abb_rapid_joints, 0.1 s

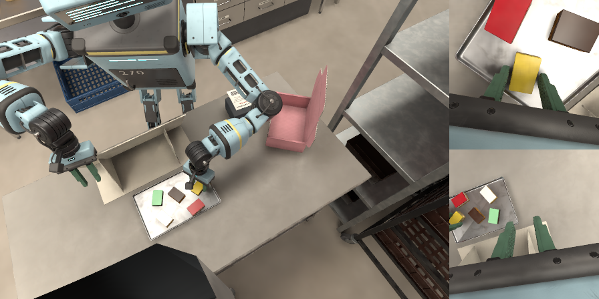R joints 142 29 -109 98 96 -65 45, 572 -99 261, 36 15 -92, 39 -92 0, 30. L joints 83 45 -71 106 64 -83 24, 506 208 28, 15 -9 -98, -54 -84 0, 47. Torso joints 423. Base. Camera 878 330 1010, -47 -2 -88, 1 100 -2
T_ROB_R: MoveAbsJ [141.6,29.4,-109.2,98.1,96.2,-65.1,45.1], vmax, fine, tool0;
T_ROB_R: g_MoveTo 30.3;
T_ROB_L: MoveAbsJ [83.5,45.2,-70.5,105.7,64.0,-82.9,23.7], vmax, fine, tool0;
T_ROB_L: g_MoveTo 47.5;
Set_torso [423.3];
Set_base [0.0,0.0,0.0];

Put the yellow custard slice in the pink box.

T_ROB_L: MoveAbsJ [83.1,45.0,-70.7,105.4,63.6,-82.4,23.6], vmax, fine, tool0;
T_ROB_L: g_MoveTo 44.5;
Set_base [0.1,0.0,0.0];
